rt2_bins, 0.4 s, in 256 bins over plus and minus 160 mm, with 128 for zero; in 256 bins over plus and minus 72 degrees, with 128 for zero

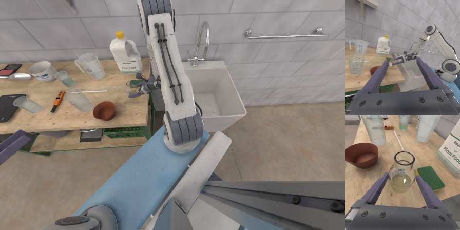R 729 -263 967, 75 36 -56, 43 -90 0, 80. L 585 146 1233, 28 -96 -7, -85 -29 44, 80. Camera 204 -50 1537, 33 -37 -87, -75 -66 0

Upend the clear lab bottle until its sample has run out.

0 136 132 127 128 128 128 0 128 128 128 128 128 128 0
